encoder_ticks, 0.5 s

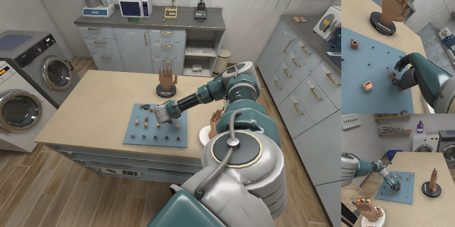R joints 56 69 -98 107 30 -82 132, 415 -400 48, 0 -4 -100, 29 -96 4, 26, tips 14 26 125, 24 67 125, 7 68 125, -10 41 66, -22 39 59. Torso joints 883. Base. Camera 103 -60 716, 41 -44 -80, -73 -68 0
2687,2829,932,3266,2387,1117,3555,26,14,26,125,24,67,125,7,68,125,-10,41,66,-22,39,59,883,0,0,2048

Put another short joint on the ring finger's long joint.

2666,2807,928,3232,2374,1138,3569,25,15,28,125,24,66,125,6,66,125,-10,41,65,-22,39,58,883,0,0,2048
